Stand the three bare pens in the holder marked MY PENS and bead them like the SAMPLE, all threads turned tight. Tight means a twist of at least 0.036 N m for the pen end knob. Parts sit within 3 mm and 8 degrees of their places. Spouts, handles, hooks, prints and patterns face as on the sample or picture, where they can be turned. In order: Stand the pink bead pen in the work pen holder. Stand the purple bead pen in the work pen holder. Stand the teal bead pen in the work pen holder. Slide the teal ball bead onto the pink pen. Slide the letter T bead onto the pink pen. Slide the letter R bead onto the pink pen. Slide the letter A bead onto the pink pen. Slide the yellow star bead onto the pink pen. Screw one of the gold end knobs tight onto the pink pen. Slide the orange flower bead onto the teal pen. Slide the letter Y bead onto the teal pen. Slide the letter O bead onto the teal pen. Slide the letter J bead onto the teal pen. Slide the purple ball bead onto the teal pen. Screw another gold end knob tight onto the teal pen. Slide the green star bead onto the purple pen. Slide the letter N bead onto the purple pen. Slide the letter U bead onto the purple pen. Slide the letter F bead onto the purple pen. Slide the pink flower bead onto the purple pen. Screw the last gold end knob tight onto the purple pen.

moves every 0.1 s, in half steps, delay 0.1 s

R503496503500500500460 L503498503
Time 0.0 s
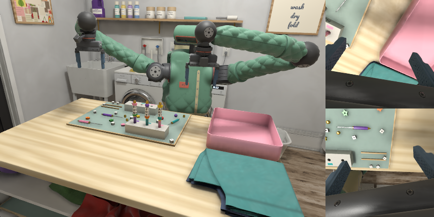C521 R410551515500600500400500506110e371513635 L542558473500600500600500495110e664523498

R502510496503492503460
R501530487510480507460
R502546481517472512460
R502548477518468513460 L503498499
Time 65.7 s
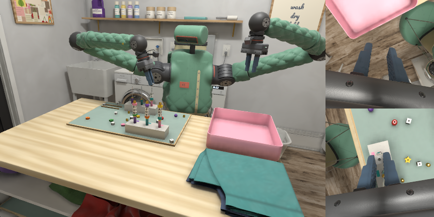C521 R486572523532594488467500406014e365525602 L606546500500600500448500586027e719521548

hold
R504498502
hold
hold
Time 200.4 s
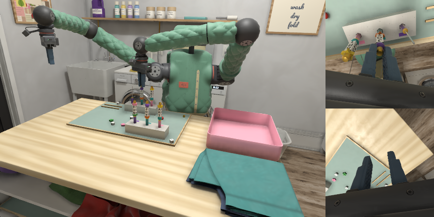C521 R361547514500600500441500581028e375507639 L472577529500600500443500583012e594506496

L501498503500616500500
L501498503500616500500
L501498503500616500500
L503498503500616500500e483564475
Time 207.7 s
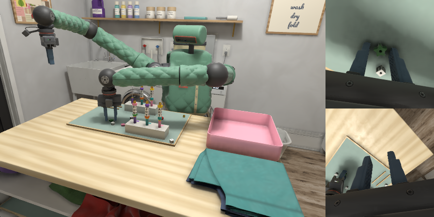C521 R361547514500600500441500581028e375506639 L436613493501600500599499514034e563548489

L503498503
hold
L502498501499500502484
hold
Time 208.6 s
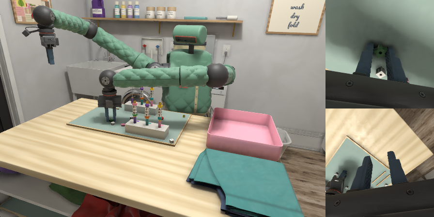C521 R361547514500600500441500581028e375506639 L436613493500600500599500514023e563548489

L503434503500486500500
L504412506500478500500
L511400516500470500500
L517398525500466500500
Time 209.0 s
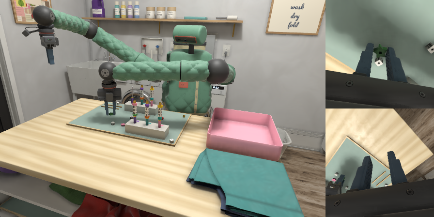C521 R361547514500600500441500581028e375506640 L437600493500600500597500525023e564539490

L526404540500464500500
L534418552500464500500
L541438564500464500500
L546452573502464501500e523458508
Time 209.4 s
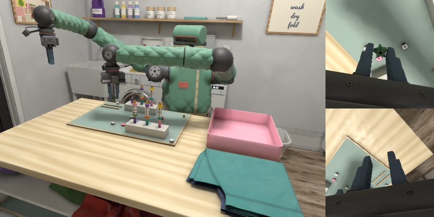C521 R361547514500600500441500581028e375506639 L442582502500600499587500549023e570528492

L551466582502464501500
L554476590503466499500
L558484591501468498500
L556488591500470500500
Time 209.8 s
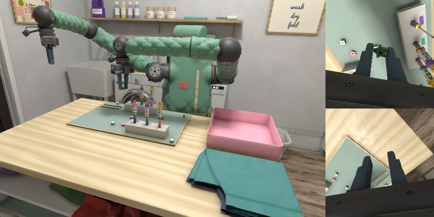C521 R361547514500600500441500581028e375506639 L452576519500600500572500569023e577519494

L546490573500476500500
L535492555502482501500
L519496530
hold
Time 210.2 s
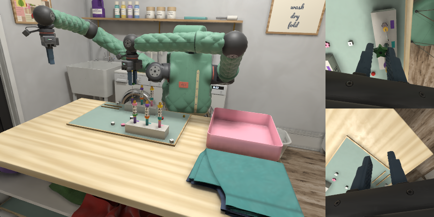C521 R361547514500600500441500581028e375507639 L461575532500600500560500580023e582514495

L503498503501500498500
hold
hold
L492504508
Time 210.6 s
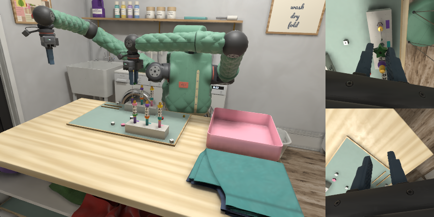C521 R361547514500600500441500581028e375507639 L461575533500600500560500580023e581514495

L485514513
L485518513
L495518506
L501526503499500502500e488514497
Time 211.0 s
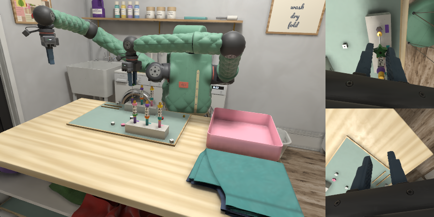C521 R361547514500600500441500581028e375507639 L458578534501600500560499580023e578515495

L502538501e487520494
L500552500e483530490
L500562500e481536489
L500554500
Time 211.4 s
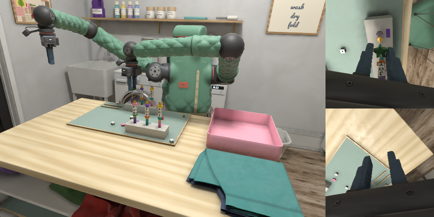C521 R361547514500600500441500581028e375506639 L458587534500600500560500580023e577519493

L500536500
L501516503
hold
hold
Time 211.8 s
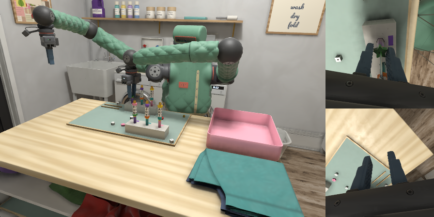C521 R361547514500600500441500581028e375507639 L458594534500600500560500580023e576522493

hold
L502496501500500500510
L502496501500500500509
hold
